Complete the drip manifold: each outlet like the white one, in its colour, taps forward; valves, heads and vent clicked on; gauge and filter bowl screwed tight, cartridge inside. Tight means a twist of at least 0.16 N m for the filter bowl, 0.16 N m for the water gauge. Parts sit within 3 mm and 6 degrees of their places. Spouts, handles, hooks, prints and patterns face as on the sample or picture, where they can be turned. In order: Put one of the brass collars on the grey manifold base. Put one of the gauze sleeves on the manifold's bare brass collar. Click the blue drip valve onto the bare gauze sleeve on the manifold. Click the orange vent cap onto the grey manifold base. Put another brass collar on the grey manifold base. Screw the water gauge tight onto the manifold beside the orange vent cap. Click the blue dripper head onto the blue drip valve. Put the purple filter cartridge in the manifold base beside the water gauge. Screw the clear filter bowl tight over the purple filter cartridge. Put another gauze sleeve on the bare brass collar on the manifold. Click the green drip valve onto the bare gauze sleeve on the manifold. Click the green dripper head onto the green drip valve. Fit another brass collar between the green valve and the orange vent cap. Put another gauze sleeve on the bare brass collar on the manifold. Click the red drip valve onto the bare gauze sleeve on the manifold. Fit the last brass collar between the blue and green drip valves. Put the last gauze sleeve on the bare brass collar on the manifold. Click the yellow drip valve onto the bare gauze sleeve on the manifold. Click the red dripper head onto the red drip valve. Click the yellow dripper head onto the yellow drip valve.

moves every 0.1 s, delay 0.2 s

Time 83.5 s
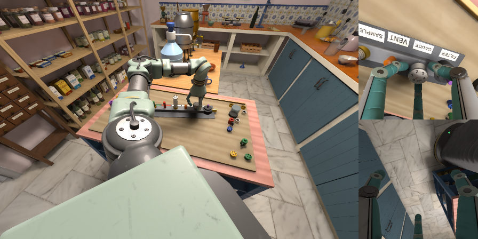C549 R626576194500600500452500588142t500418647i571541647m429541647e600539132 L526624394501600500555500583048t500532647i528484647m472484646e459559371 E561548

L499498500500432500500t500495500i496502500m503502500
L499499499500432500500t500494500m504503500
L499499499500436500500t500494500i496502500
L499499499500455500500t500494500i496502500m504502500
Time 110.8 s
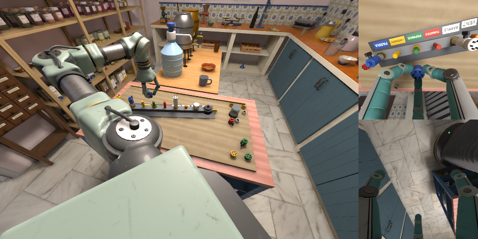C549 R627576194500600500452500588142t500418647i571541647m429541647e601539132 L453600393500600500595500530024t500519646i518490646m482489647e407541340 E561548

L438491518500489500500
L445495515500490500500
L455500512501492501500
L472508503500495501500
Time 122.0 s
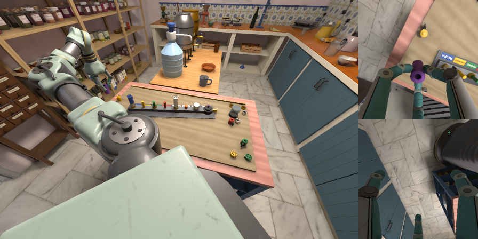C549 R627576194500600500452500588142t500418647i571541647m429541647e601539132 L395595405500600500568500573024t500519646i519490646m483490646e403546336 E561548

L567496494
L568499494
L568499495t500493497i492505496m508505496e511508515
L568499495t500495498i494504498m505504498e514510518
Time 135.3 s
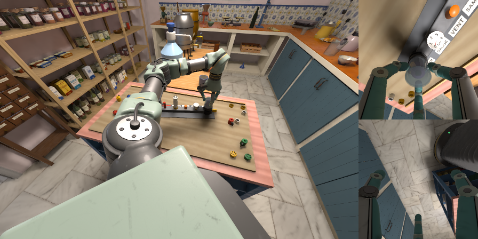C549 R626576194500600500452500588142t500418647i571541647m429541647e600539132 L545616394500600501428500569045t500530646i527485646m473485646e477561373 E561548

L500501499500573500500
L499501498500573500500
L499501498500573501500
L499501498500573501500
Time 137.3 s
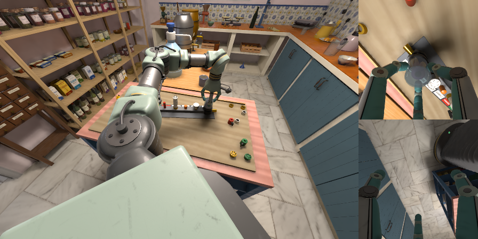C549 R626576194500600500452500588142t500418647i571541647m429541647e600539132 L544616393500600500463500407046t500530646i527484646m473484646e477550373 E561548

L498501499499478501500t500503500i503499500m497499500
L499500499499456500500t500504500i503498500m497498500
L500499499500441500500t500505500i503498500m496498500
L500498499501432500500m497498500
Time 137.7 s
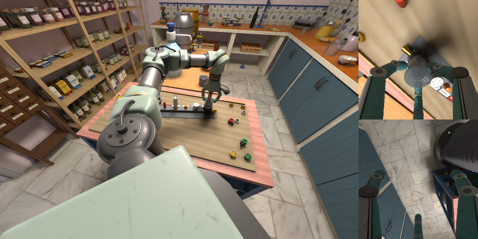C549 R626576194500600500452500588142t500418647i571541647m429541647e600539132 L544617393500600499479499402053t500534646i531483646m470483646e477550373 E561548

L499498499500429500500
L499498499500428500500
L499499500500428500500
L499499499500428500500
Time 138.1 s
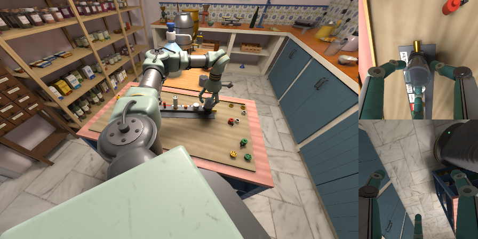C549 R626576194500600500452500588142t500418647i571541647m429541647e600539132 L544617393500600500559500419059t500538646i533481646m467481646e477553373 E561548

L499499499500428500500
L499498499500428500500
L499498499500428500500
L499498499501428500500
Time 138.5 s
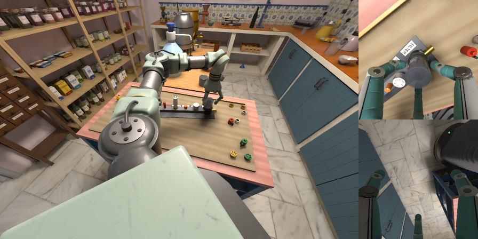C549 R626576193500600500452500588142t500418647i571541647m429541647e600539132 L544617393500600499600500494059t500538646i533481646m467481646e476555373 E561548

L499499499500428500500
L499499499500428500500
L499499499500429500500
L500499499500429500500
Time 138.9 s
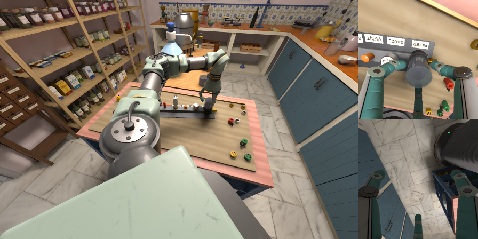C549 R626576193500600500452500588142t500418647i571541647m429541647e600539132 L544617393500600500568500573059t500538646i533481646m467481646e476558373 E561548

L500499499500428500500
L500498499500428500500
L499498500500428500500
L499499499500428500500
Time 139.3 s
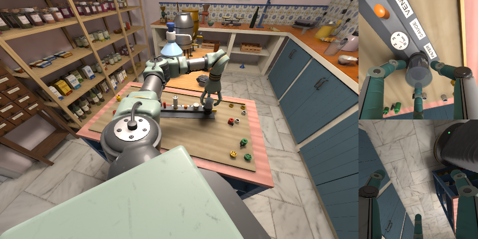C549 R626576193500600500452500588142t500418647i571541647m429541647e600539132 L544617393500600500487500599059t500538646i533481646m467481646e476560373 E561548

L499499499500428500500t500497500i497501500m504502500
L499499499500428500500t500496500i496502500
L499499499500433500500m504502500
L499499499500453500500t500496500i496502500m504502500
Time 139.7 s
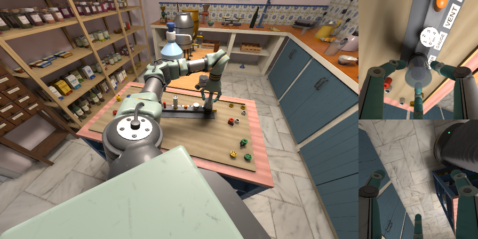C549 R626576193500600500452500588142t500418647i571541647m429541647e600539132 L544617393500600500415500553055t500535646i531482646m469483646e477563373 E561548

L499499499500476500500t500496500i496502500m504502500
Li496502500m499500500
Lt500501500i496502500m499501500
Lt500498500i497502499m504504499
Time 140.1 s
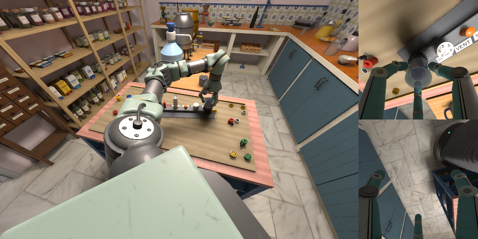C549 R626576193500600500452500588142t500418647i571541647m429541647e600539132 L544617393500600500401500514049t500532646i528484646m472482647e477565372 E561548

L499499500500504500500t500493498i491505497m512508496
L499499500500525500500t500487496i485509493m518511493
L499498500500548500500t500487496i484510493m518511493
L499498500500566500500
L499498500500572500500i485509494
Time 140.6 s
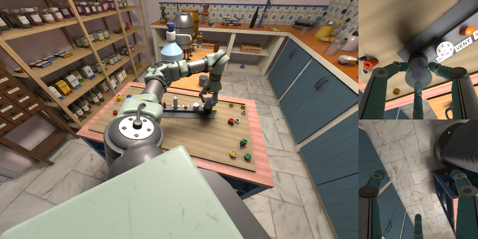C549 R626576193500600500452500588142t500418647i571541647m429541647e600539132 L544617393500600500405500530046t500531646i526485646m472484646e477564373 E561548

L499498499500573500500
L499498499500573500500
L500498499500573499500
L500498499500573499500
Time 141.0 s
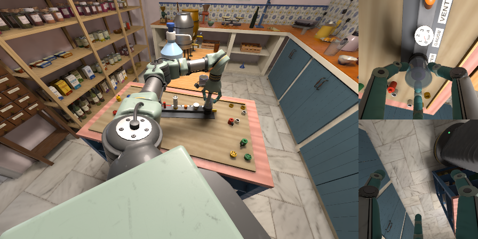C549 R626576193500600500452500588142t500418647i571541647m429541647e600539132 L544617393500600500460500592045t500531646i526485646m473484646e477561373 E561548

L500498499500573500500
L500498499500573500500
L500498499500573500500
L499498498500573500500
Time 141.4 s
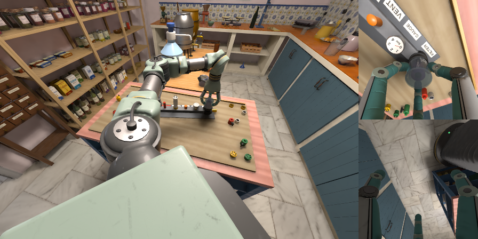C549 R626576193500600500452500588142t500418647i571541647m429541647e600539131 L544617393500600500547500589045t500531646i526485646m473484646e477558373 E561548

L499498498500573500500
L499498498500573500500
L499498498500573500500
L499498498500573500500
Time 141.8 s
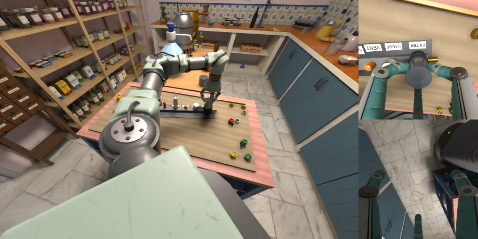C549 R626576193500600500452500588142t500418647i571541647m429541647e600539131 L544617393500600500598500519045t500531646i526485646m473484646e476555373 E561548

L499498498500573500500
L499498498500573500500
L499498498500573500500
L499498498500573500500
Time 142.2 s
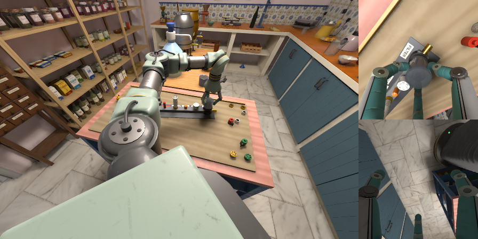C549 R626576193500600500452500588142t500418647i571541647m429541647e600539131 L544617393500600500577500436045t500531646i526485646m473484646e476553373 E561548

L498498498500573500500
L498498498500569500500t500491497i488506496m512507496
L498498498500551500500t500497499i496502499m504503499
L498498499500528501500t500501500i501500500m499500500
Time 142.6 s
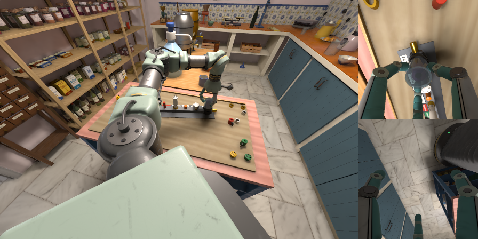C549 R626576193500600500452500588142t500418647i571541647m429541647e600539131 L544617393500600500498500400046t500531646i526485646m473483646e476551373 E561548

L498498499500500501500t500502500i502499500m498499500
L499499499500478500500t500504500i502499500m497499500
L499499499500456500500t500505500i503499500m496498500
L499499500500441500500i504497500m497499500
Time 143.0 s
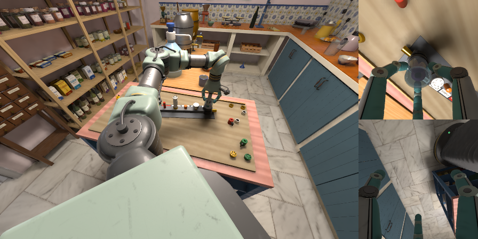C549 R626576193500600500452500588142t500418647i571541647m429541647e600539131 L544617393499600499470499405050t500533646i529484647m471482647e477551373 E561548

L499499500500433500500t500503500m497499500
L499499499500430500500
L499499499501430500500m499500500
L499498499501430500500
